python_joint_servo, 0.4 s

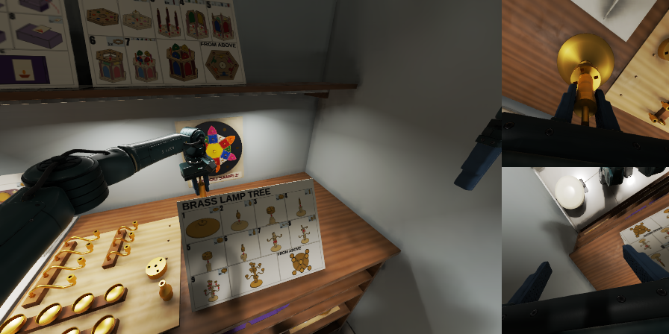R joints 157 70 -125 101 -64 115 -151, 349 -400 416, -1 0 -100, 0 100 0, 110. L joints 93 19 -97 46 -84 87 -117, 628 195 182, 1 0 -100, -59 81 0, 27. Torso joints 412. Base. Head 1 29. Camera 120 1 566, 87 2 -49, 2 -100 0
right.servo_j([2.735, 1.228, -2.185, 1.756, -1.120, 2.011, -2.630])
right.gripper.move(0.110)
left.servo_j([1.625, 0.333, -1.699, 0.805, -1.463, 1.520, -2.045])
left.gripper.move(0.027)
torso.move(0.412)
base.move(0.000, 0.000, 0.000)
head.move(0.017, 0.509)

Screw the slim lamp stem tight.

left.servo_j([1.625, 0.334, -1.699, 0.804, -1.464, 1.520, -2.057])
left.gripper.move(0.044)
